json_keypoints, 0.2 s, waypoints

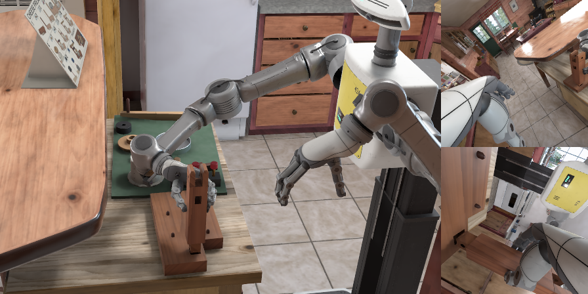R 598 175 180, -6 97 -25, -100 -6 0, 42, tips 14 22 134, 25 80 136, 7 80 135, -11 80 131. L 424 526 465, 0 0 -100, -100 0 0, 104, tips 9 10 133, 25 -112 135, 6 -113 135, -11 -113 131. Base. Camera 812 1472 1163, -18 -84 -52, -98 18 5
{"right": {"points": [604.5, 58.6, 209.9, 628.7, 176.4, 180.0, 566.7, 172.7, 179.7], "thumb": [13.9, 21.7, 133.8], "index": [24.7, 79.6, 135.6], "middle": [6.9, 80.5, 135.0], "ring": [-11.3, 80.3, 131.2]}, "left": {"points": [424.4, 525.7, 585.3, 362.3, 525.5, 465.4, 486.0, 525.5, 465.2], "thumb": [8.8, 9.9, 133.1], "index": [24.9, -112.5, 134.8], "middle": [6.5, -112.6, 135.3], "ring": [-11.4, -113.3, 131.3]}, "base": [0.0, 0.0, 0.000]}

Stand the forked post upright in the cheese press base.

{"right": {"points": [604.1, 59.1, 204.5, 621.1, 176.5, 174.6, 573.5, 173.7, 174.4], "thumb": [12.8, 54.6, 123.4], "index": [22.9, 58.3, 130.3], "middle": [6.7, 74.3, 133.8], "ring": [-11.4, 75.0, 130.1]}, "left": {"points": [424.2, 525.4, 585.4, 362.2, 525.3, 465.4, 485.9, 525.3, 465.3]}, "base": [0.0, 0.1, 0.000]}
